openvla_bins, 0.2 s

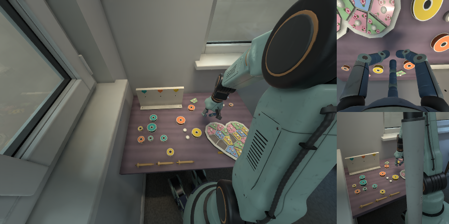R 240 10 687, -1 52 85, -88 -41 24, 18, tips 0 -17 146, 14 8 146, -15 9 147. Base. Camera 632, 0 -61 -79

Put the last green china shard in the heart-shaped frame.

119 100 149 129 160 180 32 128 128 128 128 128 128 128 128 128 128 128 128
